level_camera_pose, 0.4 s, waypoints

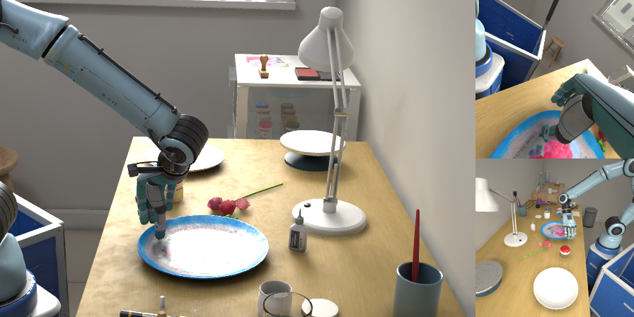R -157 695 1371, 0 100 0, -45 0 89, 55, tips 18 19 148, 25 92 150, 5 92 149, -15 93 145, -33 95 130. Camera 727, 1 37 93, 100 -3 0
R461674593500600500455500589055t500500500i500500500m500500500r500500500l500500500

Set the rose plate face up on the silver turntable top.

R461675593
